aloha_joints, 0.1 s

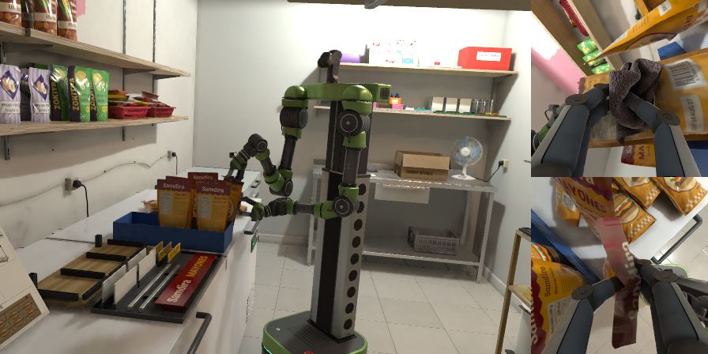R joints -23 7 134 -28 -101 168, 470 -175 1095, 7 -42 -91, -98 -17 0, 0, tips 0 12 133, 12 19 152, -12 18 152. L joints -65 -6 91 -74 -54 53, 437 -177 991, 80 -51 32, 51 30 -80, 0, tips 0 10 144, 12 -8 148, -12 -6 147. Torso joints 680. Base. Camera 1457 1576 1477, -55 -82 -17, -83 55 6
[-1.142, -0.103, 1.585, -1.295, -0.939, 0.929, 0.00, 0.000, 0.010, 0.144, 0.012, -0.008, 0.148, -0.012, -0.006, 0.147, -0.398, 0.123, 2.343, -0.487, -1.765, 2.931, 0.00, 0.000, 0.012, 0.133, 0.012, 0.019, 0.152, -0.012, 0.018, 0.152, 0.680, 0.000, 0.000, 0.000]

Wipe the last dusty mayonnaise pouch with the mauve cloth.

[-1.164, -0.042, 1.518, -1.313, -0.992, 0.957, 0.00, 0.000, -0.010, 0.134, 0.012, 0.013, 0.137, -0.012, 0.013, 0.138, -0.403, 0.129, 2.344, -0.496, -1.776, 2.934, 0.00, 0.000, 0.014, 0.137, 0.012, -0.013, 0.138, -0.012, -0.013, 0.138, 0.681, 0.000, 0.000, 0.000]
